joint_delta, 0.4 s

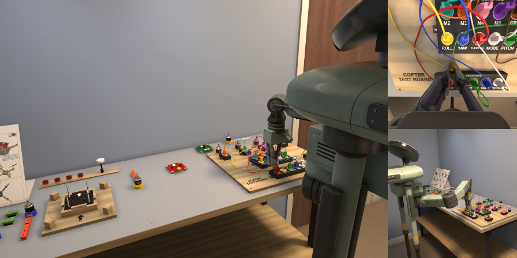R joints 81 99 -78 117 -77 96 -141, 623 -148 56, 2 0 -100, -1 -100 0, 10. Torso joints 589. Base. Camera -170 516 539, 88 -35 -31, -39 -92 -5

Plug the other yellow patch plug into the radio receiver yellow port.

R495515519485523517502504 B500500500
